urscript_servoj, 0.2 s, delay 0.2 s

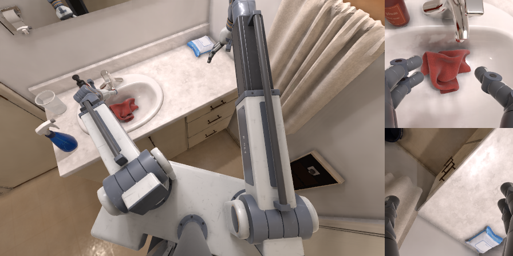R joints -18 107 196 0 -107 -72, 611 15 1159, 0 0 -100, 0 100 0, 126, tips 0 -75 146, 12 74 147, -12 74 147. L joints 54 80 16 20 -46 65, 430 594 952, 53 31 -79, 60 -79 10, 67, tips 0 43 145, 12 -41 147, -12 -41 146. Torso joints 715. Camera 21 17 1664, 43 11 -90, 25 -97 0
servoj([-0.3186, 1.8666, 0.196, -0.0017, -1.8660, -1.2529]) # right
rq_move(0) # right
set_thumb([0.000, -0.075, 0.146]) # right
set_index([0.012, 0.074, 0.147]) # right
set_middle([-0.012, 0.074, 0.147]) # right
servoj([0.9477, 1.3886, 0.016, 0.3566, -0.8064, 1.1381]) # left
rq_move(120) # left
set_thumb([0.000, 0.043, 0.145]) # left
set_index([0.012, -0.041, 0.147]) # left
set_middle([-0.012, -0.041, 0.146]) # left
set_torso([0.715])

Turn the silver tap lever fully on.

servoj([1.0158, 1.4272, 0.014, 0.5168, -0.8010, 0.9631]) # left
set_thumb([0.000, 0.043, 0.146]) # left
set_index([0.012, -0.042, 0.147]) # left
